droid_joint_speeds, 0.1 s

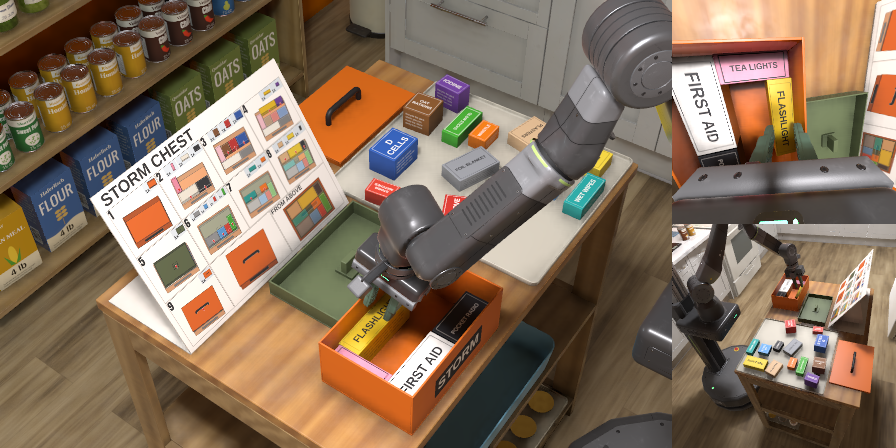R joints -49 45 89 -17 38 -28, 498 339 98, 25 0 -97, 97 -1 25, 27. Torso joints 506. Camera -40 1092 1215, 44 -54 -71, -80 -60 -4

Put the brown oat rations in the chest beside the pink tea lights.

[0.13, -0.23, -0.10, 0.15, 0.35, -0.13, 0.40, -0.001]
